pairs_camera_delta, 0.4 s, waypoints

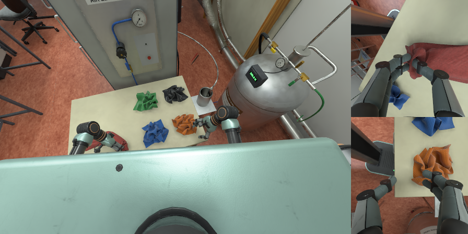R 137 85 732, -42 44 80, -32 -89 32, 55, tips 0 -36 145, 12 35 147, -12 36 147. L -345 192 754, 31 57 76, -76 -33 56, 0, tips 0 12 145, 12 -5 147, -12 -5 147. Base. Head -4 66. Camera 1595, 0 -41 -91

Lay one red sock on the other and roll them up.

R: position x=+1 y=+0 z=+0 rotation rx=+0.1 ry=+0.0 rz=-0.7 grip=-1 thumb thumb_x=+0 thumb_y=+0 thumb_z=+0 index index_x=+0 index_y=+1 index_z=+1 middle middle_x=+0 middle_y=-2 middle_z=+0 | L: position x=-8 y=-7 z=-1 rotation rx=-4.4 ry=+5.7 rz=-2.6 grip=-1 thumb thumb_x=+0 thumb_y=-25 thumb_z=-13 index index_x=+0 index_y=+20 index_z=-11 middle middle_x=+0 middle_y=+20 middle_z=-11 | base forward=+0 left=+1 turn_left=+0.0 | head pan=+0.0 tilt=-0.3
